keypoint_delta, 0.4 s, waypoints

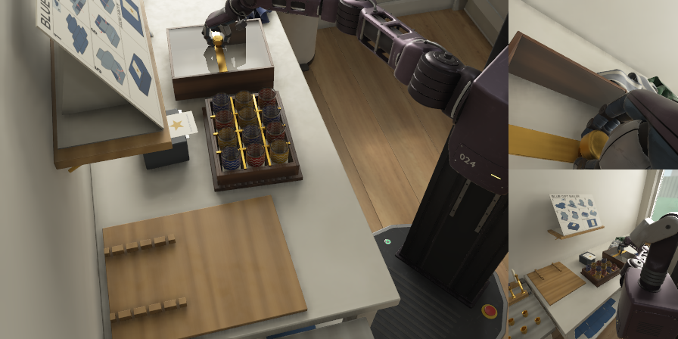R -99 1006 1223, 0 100 1, -96 0 28, 19, tips 13 24 104, 19 52 104, 5 58 105, -8 34 53, -18 33 48. Base. Camera 1102, 0 79 61, 100 0 0

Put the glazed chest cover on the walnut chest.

R499493501485501503515501494t501512497i500497499m500490497r500500496l500500497 B500500500
